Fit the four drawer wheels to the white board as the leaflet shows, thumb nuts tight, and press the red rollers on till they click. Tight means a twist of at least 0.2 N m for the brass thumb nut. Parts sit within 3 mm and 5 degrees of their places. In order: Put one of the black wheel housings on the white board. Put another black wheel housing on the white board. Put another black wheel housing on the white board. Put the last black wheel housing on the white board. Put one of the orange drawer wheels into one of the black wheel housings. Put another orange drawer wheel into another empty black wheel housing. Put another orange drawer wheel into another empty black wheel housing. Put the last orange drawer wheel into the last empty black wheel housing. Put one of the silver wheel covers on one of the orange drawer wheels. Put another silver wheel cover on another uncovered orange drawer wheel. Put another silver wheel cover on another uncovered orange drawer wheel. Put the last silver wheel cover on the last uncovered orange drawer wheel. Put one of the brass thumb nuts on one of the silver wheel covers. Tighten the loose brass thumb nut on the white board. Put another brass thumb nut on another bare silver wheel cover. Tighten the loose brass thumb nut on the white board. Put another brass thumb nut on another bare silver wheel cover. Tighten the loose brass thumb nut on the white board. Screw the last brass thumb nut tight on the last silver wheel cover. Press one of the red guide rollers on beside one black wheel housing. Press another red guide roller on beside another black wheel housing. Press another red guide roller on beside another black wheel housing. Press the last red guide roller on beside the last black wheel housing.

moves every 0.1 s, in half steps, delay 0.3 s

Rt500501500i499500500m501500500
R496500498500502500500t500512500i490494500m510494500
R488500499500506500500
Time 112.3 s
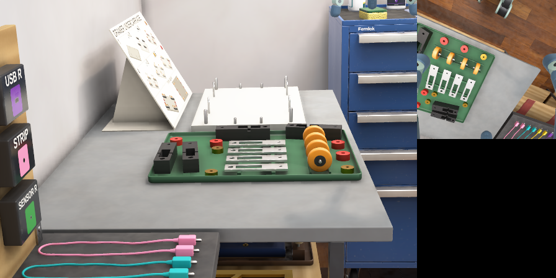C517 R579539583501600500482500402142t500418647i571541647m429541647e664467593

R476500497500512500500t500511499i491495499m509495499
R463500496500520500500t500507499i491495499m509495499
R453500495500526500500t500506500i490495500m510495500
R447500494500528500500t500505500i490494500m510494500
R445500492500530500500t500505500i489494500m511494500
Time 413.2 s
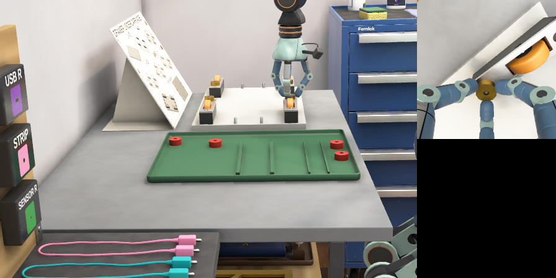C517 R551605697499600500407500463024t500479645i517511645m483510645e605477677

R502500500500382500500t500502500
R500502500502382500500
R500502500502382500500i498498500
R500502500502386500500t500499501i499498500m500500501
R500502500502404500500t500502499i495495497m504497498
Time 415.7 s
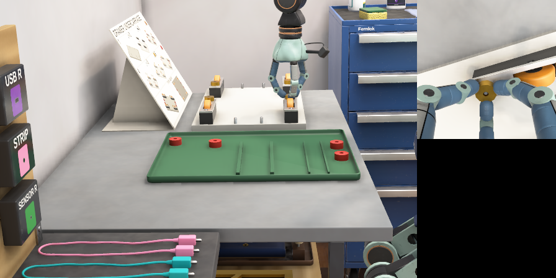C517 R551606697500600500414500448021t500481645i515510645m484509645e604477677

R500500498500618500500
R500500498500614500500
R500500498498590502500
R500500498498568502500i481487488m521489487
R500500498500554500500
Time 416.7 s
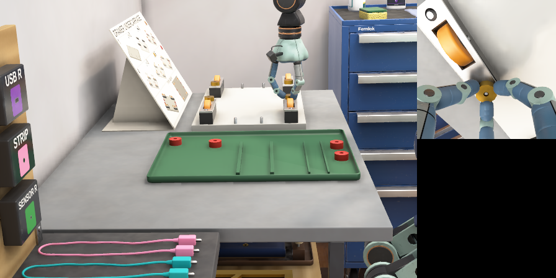C517 R551606697500600501466500594021t500482645i515510645m485509645e604477677

R498500498500552502500
R498500498500552500500
R498500498500552500500
R498500498500552500500
R498500500500552502500
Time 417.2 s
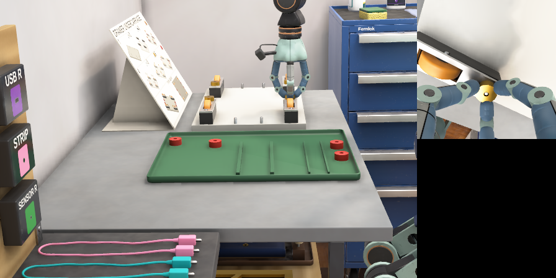C517 R551606697500600500514500599020t500482645i515510645m485509645e604477677

R498500500498552502500
R498500500498554500500
R498500500500552500500
R498500500500550500500
R498500500500552502500
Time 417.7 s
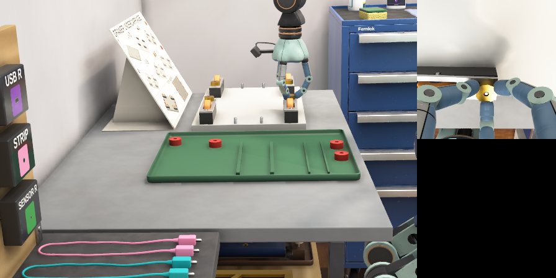C517 R551606697500600500559500581020t500482645i515510645m485510645e604477677

R498500500500552502500
R498500500500548500500
R498500500500530500500
R498500500500512500500
hold
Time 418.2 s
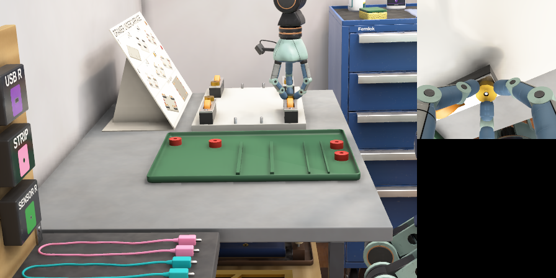C517 R551606697500600500590500543020t500481645i515510645m485510645e604477677

hold
Rt500511495i485491492m515491492
Rt500504499i494497498m505497498
R498500500500494502500t500499500i501500500m499500500
R500498500500472502500t500499500i501500500m499500500
R502496500500444500500
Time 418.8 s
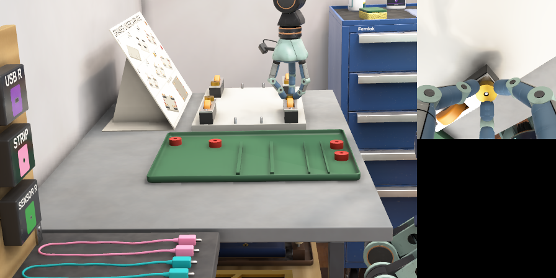C517 R551606697500600500595500530021t500481645i515510646m485510645e604477677

R502496500502418500500
R500498500502400500500
R500500500500394500500t500501499i499499499
R500500500500392498500
R500500500502392500500
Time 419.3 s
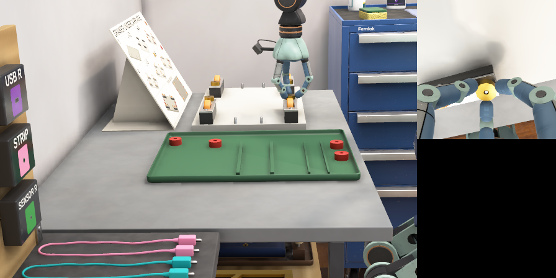C517 R551605697499600501571500571025t500479645i517511646m483510645e605477677

R500502500502392500500i499498499
R500502500502392500500
R500502500500396498500t500496502i501499500m498501501
R500502500500410498500t500503499i493494496m507496497
R500502500500428500500t500511496i484489492m516491492
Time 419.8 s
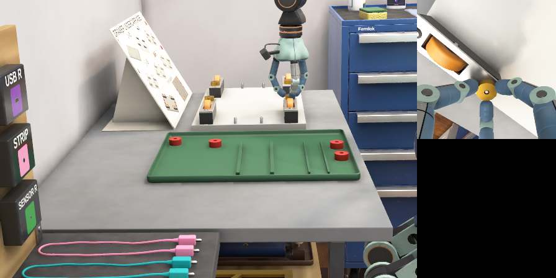C517 R551605698500600500477500597024t500480644i517511645m483510645e605477677

R502500500500460500500t500517492i479486487m522488487
R502500498t500515493
R502500498500498500500
R502502498t500513494i483485489m519491489
Rt500507497i487489492m514492492
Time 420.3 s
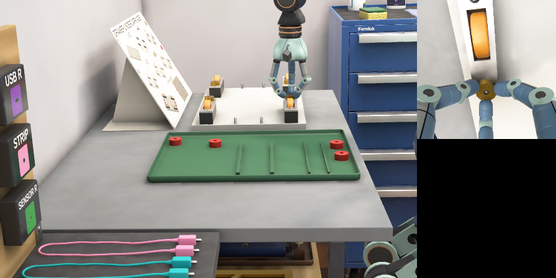C517 R551605698500600500425500566020t500481645i514511645m485508644e605477677

R500500500500500500500i486489491
Rt500508496i485488490m516491491
Rt500509495i484488489m516491489
hold
R500500500
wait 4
Rt500508496i486490491m514493491
Rt500501500i496495497m505498497
Rt500494503i506501502m495504502
Rt500492504i509503503m492506503
Rt500490504i510504503m491506503
Rt500490504m495503502
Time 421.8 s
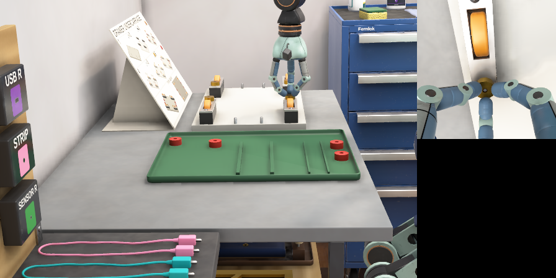C517 R551604698499600500424500565014t500485643i512509644m487506644e605477677

R502508500t500492503i502501501
R504512500500500498500t500501500i499499500m501500500
R504512500500498498500t500508499i495497500m504497500
hold
Rt500507499i499499500m504497500
